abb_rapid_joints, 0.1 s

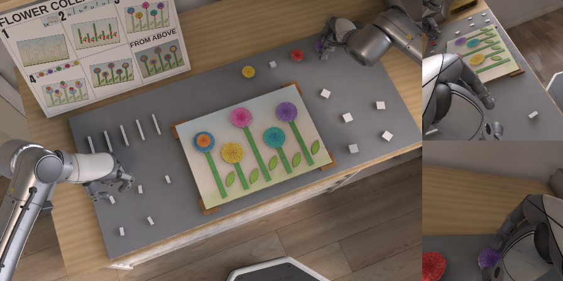R joints 72 58 -64 74 -117 58 -113, 792 -260 30, 11 26 -96, 92 -40 0, 15, tips 16 27 122, 18 70 124, 7 47 79, -11 44 70. L joints 68 93 -55 108 141 -80 -43, 484 362 150, -28 -5 -96, -18 98 0, 9, tips 17 -33 122, 18 -69 124, 7 -47 80, -11 -43 71. Torso joints 579. Base. Camera 250 194 1089, 31 -7 -95, -24 -97 0
T_ROB_R: MoveAbsJ [71.6,57.6,-63.7,74.3,-117.3,58.2,-113.2], vmax, fine, tool0;
T_ROB_R: g_MoveTo 14.8;
T_ROB_R: Set_thumb [15.8,27.4,122.5];
T_ROB_R: Set_index [18.1,70.1,123.8];
T_ROB_R: Set_middle [6.8,46.9,79.1];
T_ROB_R: Set_ring [-10.7,43.7,70.3];
T_ROB_L: MoveAbsJ [68.5,92.9,-55.3,107.6,140.8,-80.0,-42.6], vmax, fine, tool0;
T_ROB_L: g_MoveTo 9.0;
T_ROB_L: Set_thumb [16.7,-32.6,122.3];
T_ROB_L: Set_index [18.0,-68.8,123.5];
T_ROB_L: Set_middle [6.6,-46.8,80.2];
T_ROB_L: Set_ring [-10.8,-43.1,71.3];
Set_torso [578.9];
Set_base [0.0,0.0,0.0];

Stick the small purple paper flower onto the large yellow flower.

T_ROB_R: MoveAbsJ [72.0,57.8,-63.5,74.5,-117.0,58.6,-113.4], vmax, fine, tool0;
T_ROB_R: g_MoveTo 0.0;
T_ROB_R: Set_thumb [16.7,31.8,121.8];
T_ROB_R: Set_index [17.9,66.9,122.7];
T_ROB_R: Set_middle [6.8,46.8,76.4];
T_ROB_R: Set_ring [-10.7,43.7,67.3];
T_ROB_L: g_MoveTo 9.1;
T_ROB_L: Set_thumb [17.1,-33.1,122.4];
T_ROB_L: Set_index [17.8,-68.5,123.4];
T_ROB_L: Set_middle [6.2,-47.4,79.8];
T_ROB_L: Set_ring [-10.8,-43.6,70.9];
Set_base [0.0,0.1,0.0];
